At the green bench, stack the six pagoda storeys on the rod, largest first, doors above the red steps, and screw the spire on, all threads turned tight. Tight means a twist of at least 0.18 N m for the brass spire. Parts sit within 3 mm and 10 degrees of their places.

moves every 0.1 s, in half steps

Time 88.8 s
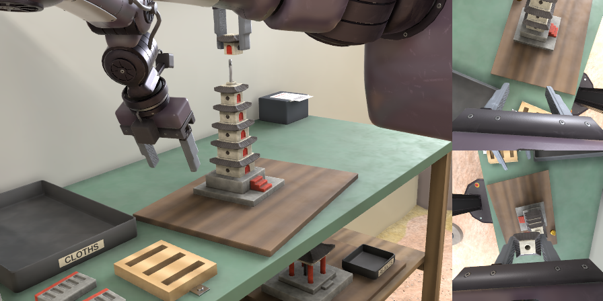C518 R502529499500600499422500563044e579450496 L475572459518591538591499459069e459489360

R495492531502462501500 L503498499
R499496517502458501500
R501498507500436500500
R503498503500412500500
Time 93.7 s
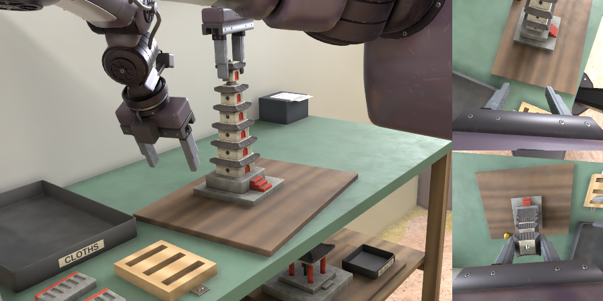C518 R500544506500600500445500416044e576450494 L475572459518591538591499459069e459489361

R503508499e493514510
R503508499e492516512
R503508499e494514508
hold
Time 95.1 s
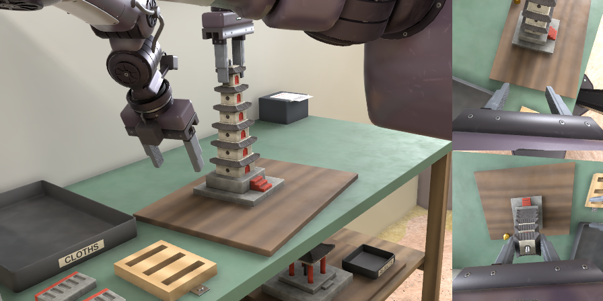C518 R500545506500600500445500417044e575452496 L477574464519590539590499457069e458489364

L536526571511510496527
L542530582511510494500
L545532586511512494521e491514588
L544530583511512494500e496514583
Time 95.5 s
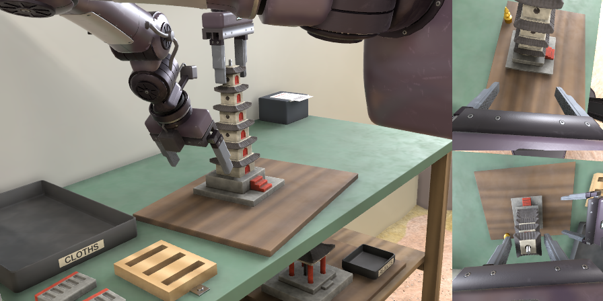C518 R500545506500600500445500417062e575452496 L486581482527586544586499449107e456491380

R503496497 L541526575511510494503e502518575
R503486497 L530518555511508496500
R503470499 L518510532
R502452505 L510504513503502499500
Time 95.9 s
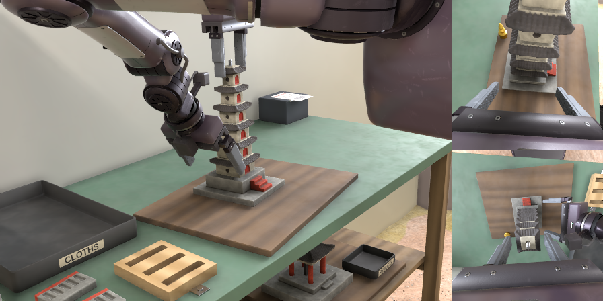C518 R500541506500600500445500416062e576451495 L491585493532582547584499445110e456494392

R502442516499496502495
R499452546499488502500 L503498499
R497472575500480500490e476520500
R493488595500476500500e460542511
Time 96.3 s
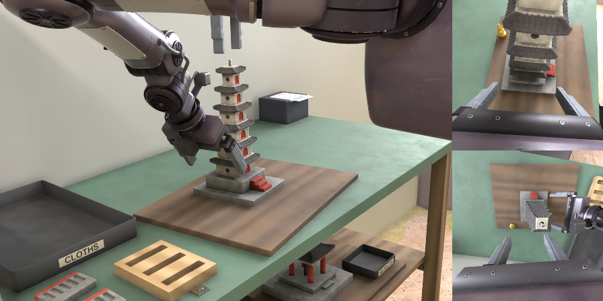C518 R499532518500600500455499411056e575450493 L491585492532582547583499445110e456495392

R493502604500474500486e451554511
R495518594502472501500e451558511
R497534575502472501500e458560512
R499564546502472501500e469562521
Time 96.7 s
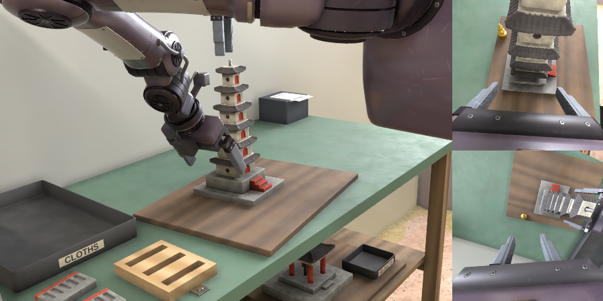C518 R497538538500600500474500404048e567461496 L491585493532582547583499445110e456495392

R502590521502470501500e479570532
R504606511500472500500e487572534
R506610507500474500500e489572530
R503610503502472501500e489578526
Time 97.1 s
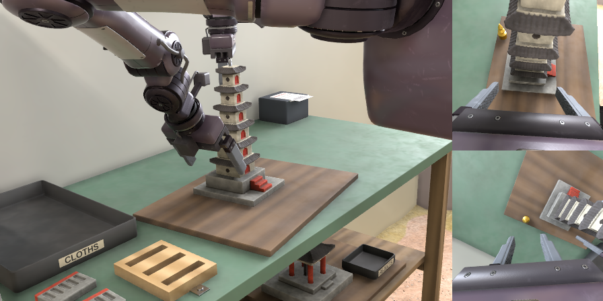C518 R497562540500600500495500400048e565475504 L491585493532582547583499445110e456495392

R503606503502472501500e485578515
R505604504500474500500e482582507
R503598503499474502500e480582496
R504576502500480500500e479566493
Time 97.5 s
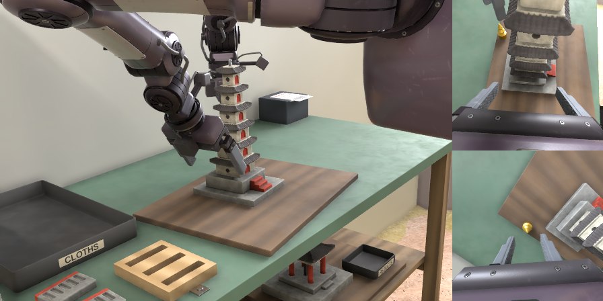C518 R496584541500600499515499401048e562491506 L491585493532582547583499445110e456495392

R504548500502488501500e487544490
R504520500
hold
R506500496
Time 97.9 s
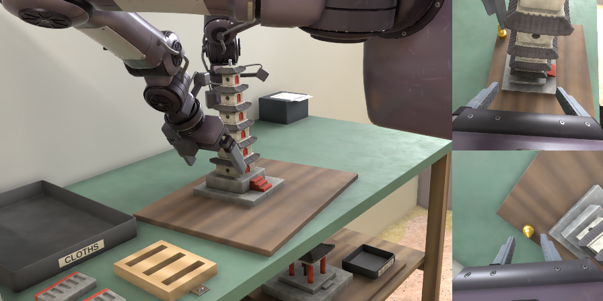C518 R496589542500600500519500402048e561496506 L491585492532582547583499445110e456495392

hold
hold
hold
R508498497
hold
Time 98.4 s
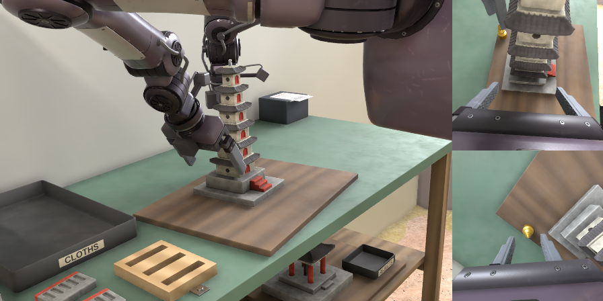C518 R496589542500600500519500402048e561496506 L491585493532582547583499445110e456495392

R508498497
hold
hold
R505508498 L505506504502500501500
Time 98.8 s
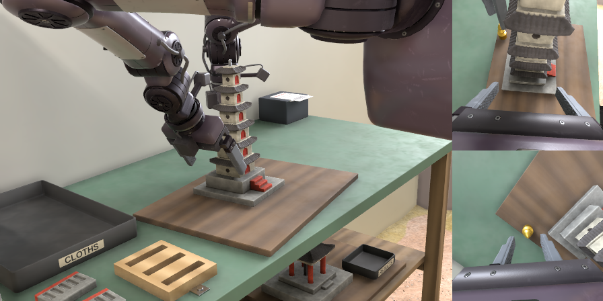C518 R497589541500600500519500402048e561496506 L491585493532582547583499445110e456495392

R505518498 L509514510
R505532498 L511524514
R505542498 L514530517
R505542498 L516532518
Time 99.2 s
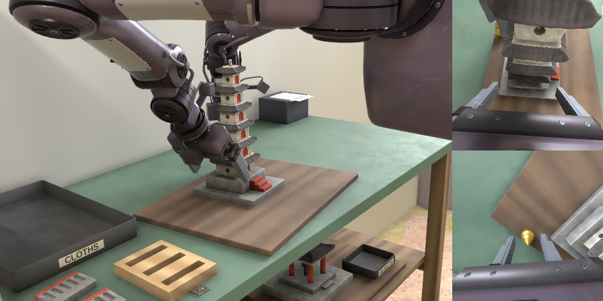C518 R497597541500600500519500402048e560501505 L493591496532582548583500445110e457498396

R507536499 L516530518
R505524498 L511524514
R506516496 L509516509
L505506504
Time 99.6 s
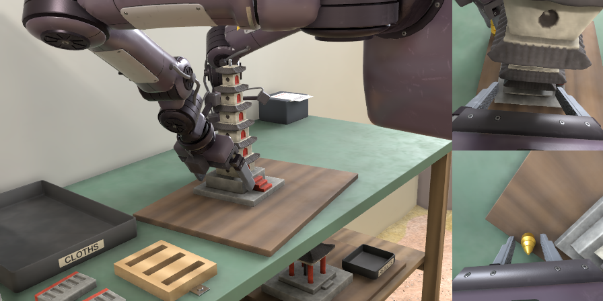C518 R496602542500600500519500402048e559506503 L495596499532582548583500445110e458501401

hold
hold
R507498499500500500475 L503500499500500500476
hold
L503498499
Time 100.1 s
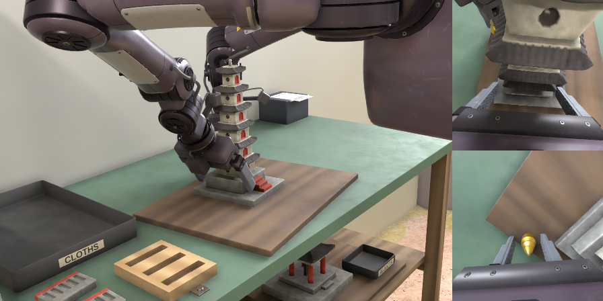C518 R497602542500600500519500402048e559506503 L495597499532582548583500445109e458502401

R506498496
hold
hold
R506498496500500500495
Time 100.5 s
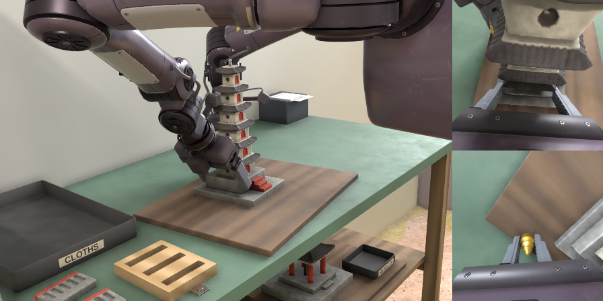C518 R496602542500600500519500402026e559506503 L495597499532582548583499445091e458502401

L503498499501500503493
L503498499501500503504
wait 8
R508498497
hold
hold
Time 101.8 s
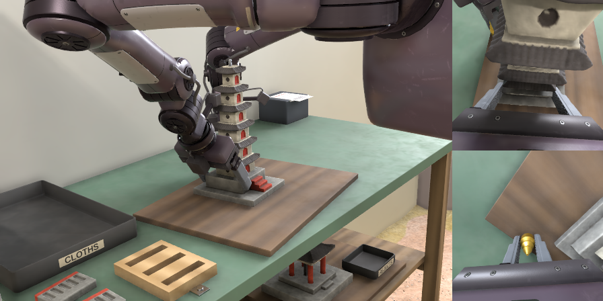C518 R496602542500600500519500402026e559506503 L495597499532582548583499445091e458502401

R509486495
R509472495499498502500
R509452495499494502500
R509438489500486500500e509468510
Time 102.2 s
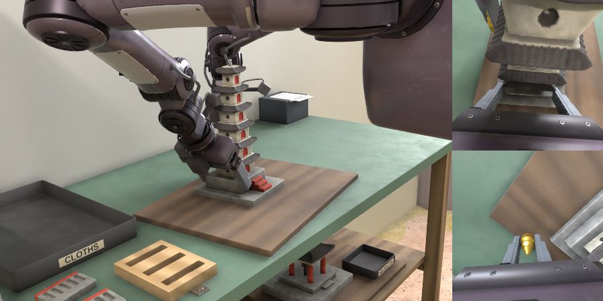C518 R497595541500600500523500403026e561501506 L495597499532582548583499445091e458502401

R508430482500476500500
R509432475498470499500
R510432474500466500500
R508432473500464500500
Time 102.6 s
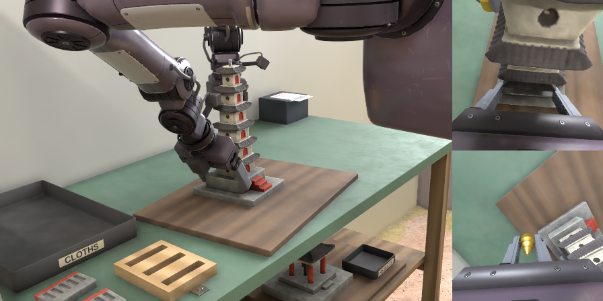C518 R498580536499600500545500411026e566489509 L495597499532582548583499445091e458502401

R507430475500464500500
R505432474498464499500
R507432475498462499500
R507432475500462500500
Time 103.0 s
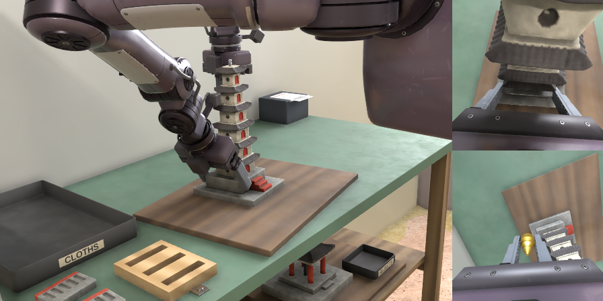C518 R498565531500600500569500427026e569477509 L495597499532582548583499445091e458502401

R507432475500464500500
R507432475500464500500
R507432475500464500500
R507432475500464500500
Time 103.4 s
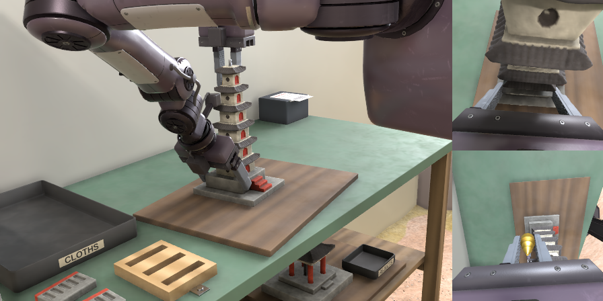C518 R499550525500600500586500449026e572467505 L495597499532582548583499445091e458502402

R507432475500464500500
R507432475500464500500
R505434474500464500500
R507440470498464499500
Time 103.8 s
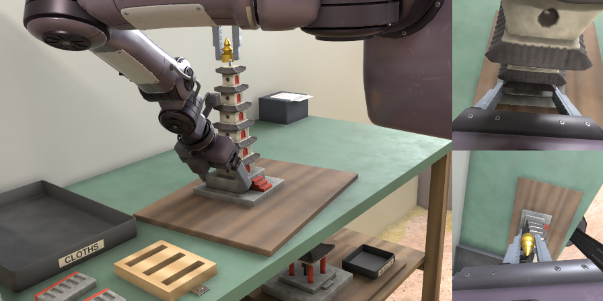C518 R499536520500600500597500475026e574457500 L495597499532582548583499445091e458502402

R509454460498464499500
R509468451500466500500
R508486447500472500500
R509498451500480500500
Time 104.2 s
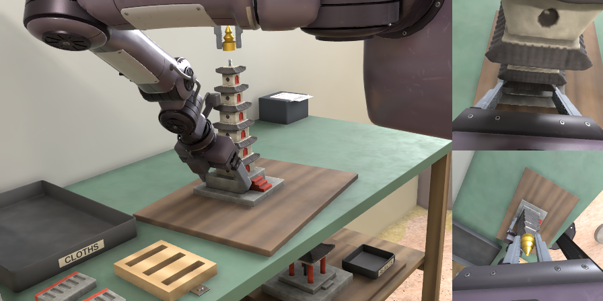C518 R500530509500600500600500499026e576451496 L495597499532582548583499445091e458502402

R508504468500490500500
R505504483
R504502491
hold
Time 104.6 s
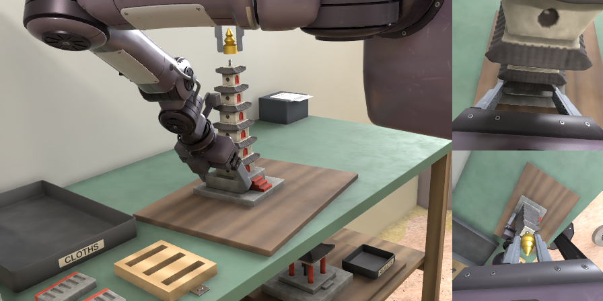C518 R500531506500600500600500501026e577450496 L495597499532582548583499445091e458502402

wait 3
R504498502
R502498501
R502500501
hold
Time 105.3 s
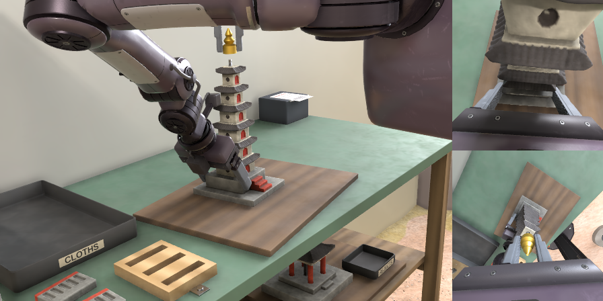C518 R500531506500600500600500501026e577450495 L495597499532582548583499445091e458502402

hold
hold
R505500498
R505504498
R505508498501500503500
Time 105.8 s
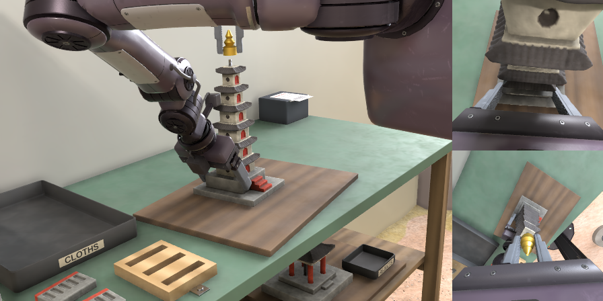C518 R500532506500600500600500501026e577451496 L495597499532582548583499445091e458502402

R504508500
R504508500500500500500
R505508498
R505508498
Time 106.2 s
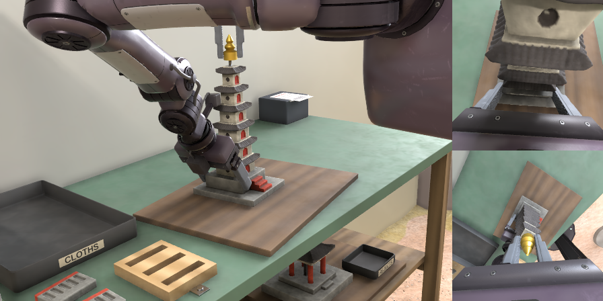C518 R500534506500600500600500501026e577451497 L495597499532582548583500445091e458502402

R504508500
R505512498
R505510498
hold
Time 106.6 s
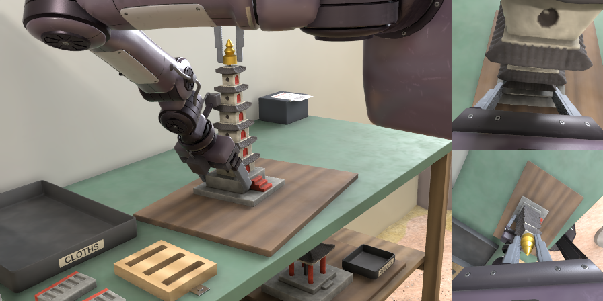C518 R500536506500600500600500501026e577452498 L495597499532582548583499445091e458502402

R505498498 L503498499500500500500
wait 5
R505498498500542500500
R505500498500586500500
R505500498500602500500e491516509
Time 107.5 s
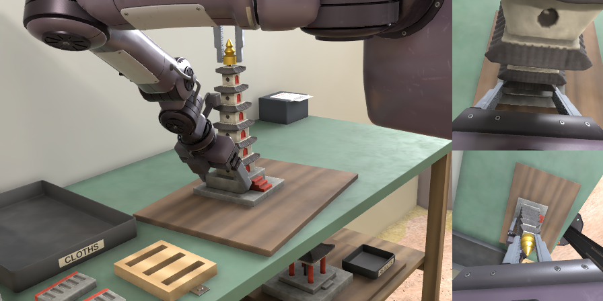C518 R500536506500600500595500470026e576454499 L495597499532582548583499445091e458502401

R505500498500602500500e494506499
R505500498500602500500e494506499
R505500498500602500500e494506499
R505500498500602500500e495502498
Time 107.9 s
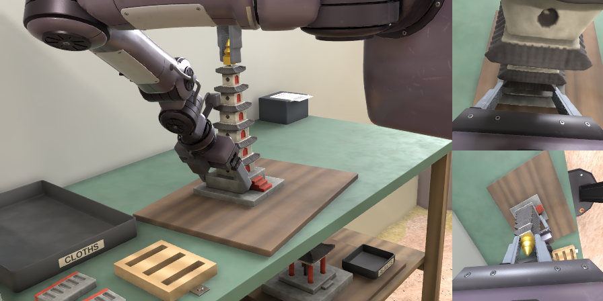C518 R500536506500600500547500412026e576455500 L495597499532582548583499445091e458502402

R505500498500602500500e495502498
R505500498500602500500e495504498
R504500500500602500500e494506499
R504500500500602500500e494506499
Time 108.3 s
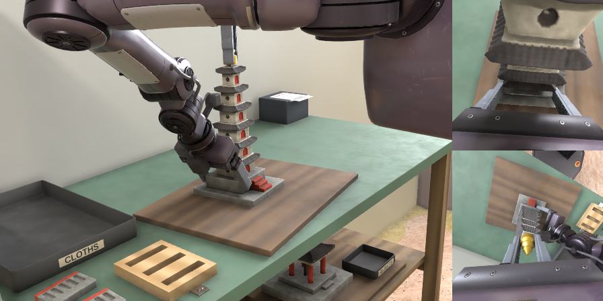C518 R500536506501600500471500404026e576455500 L495597499532582548583499445091e458502402

R504500500500602500500e495504498
R504500500500602500500e495502496
R504500500500602500500e494506499
R504500500500602500500e493506501
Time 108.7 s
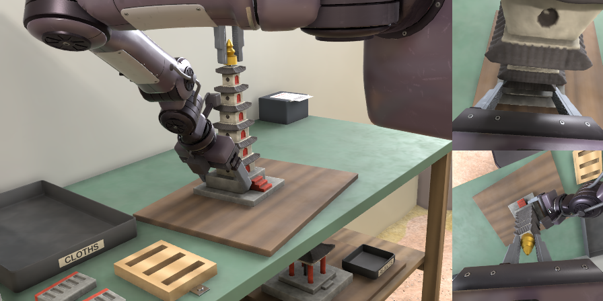C518 R500537506501600500412500452026e576455500 L495597499532582548583499445091e458502402

R504500500500604500500e494504499
R504500500500604500500e495502498
R504500500500602500500e494506499
R504500500500602500500e496506500
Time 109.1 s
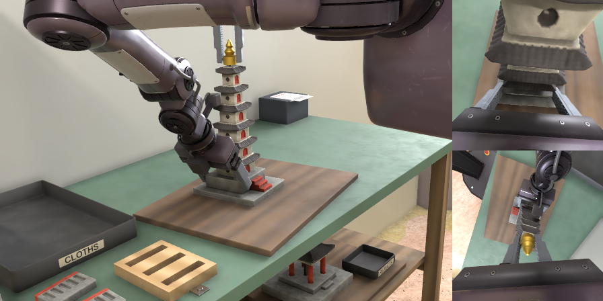C518 R500537506500600500404500528026e576455500 L495597499532582548583499445091e458502402

R506500501500602500500e495502498
R506500501500602500500e496506500
R506500501500602500500e494506499
R506500501500602500500e495502498
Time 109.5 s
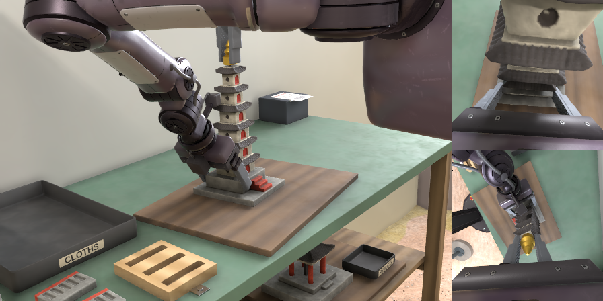C518 R500537506500600499451500587026e576455500 L495597499532582548583499445091e458502402

R506500501500602500500e494502499
R506500501500602500500e494504499
R506500501500602500500e494506499
R506500501500602500500e493508501
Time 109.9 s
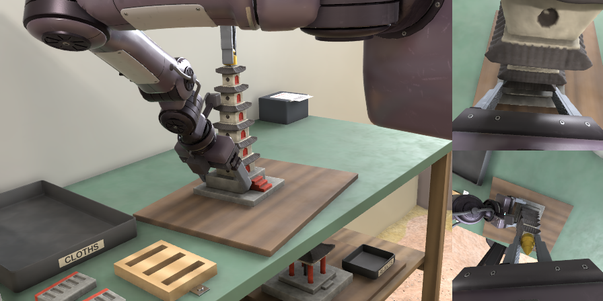C518 R500537506500600500526500596026e576455500 L495597499532582548583499445091e458502402

R507500499500602500510
R507500499500604500500e491510505
R507500499498596499500
R505500498500558500500
